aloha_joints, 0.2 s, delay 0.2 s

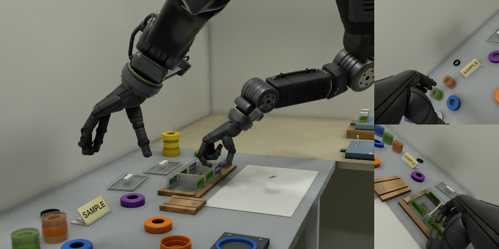R joints 8 35 -49 108 10 -49 47, 412 -83 44, -1 19 -98, 97 25 4, 5, tips 14 26 90, 15 52 92, 6 36 61, -9 34 52, -18 33 48. L joints 60 78 -90 125 30 -51 70, 439 301 182, 0 0 -100, -100 0 0, 81, tips 13 10 103, 18 -89 104, 3 -90 105, -11 -90 102, -24 -88 86. Torso joints 857. Camera 16 1004 385, 39 -90 -20, -92 -39 -3
[1.049, 1.366, -1.571, 2.181, 0.530, -0.888, 1.218, 1.00, 0.013, 0.010, 0.103, 0.018, -0.089, 0.104, 0.003, -0.090, 0.105, -0.011, -0.090, 0.102, -0.024, -0.088, 0.086, 0.145, 0.609, -0.860, 1.887, 0.172, -0.864, 0.814, 0.07, 0.014, 0.026, 0.090, 0.015, 0.052, 0.092, 0.006, 0.036, 0.061, -0.009, 0.034, 0.052, -0.018, 0.033, 0.048, 0.857]

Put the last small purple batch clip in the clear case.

[1.051, 1.364, -1.570, 2.179, 0.533, -0.890, 1.215, 1.00, 0.013, 0.010, 0.103, 0.018, -0.089, 0.104, 0.003, -0.090, 0.105, -0.011, -0.090, 0.102, -0.024, -0.088, 0.086, -0.320, 0.626, -0.616, 2.081, -0.308, -0.993, 1.300, 0.07, 0.014, 0.026, 0.091, 0.015, 0.053, 0.092, 0.005, 0.037, 0.062, -0.009, 0.034, 0.055, -0.018, 0.033, 0.050, 0.857]
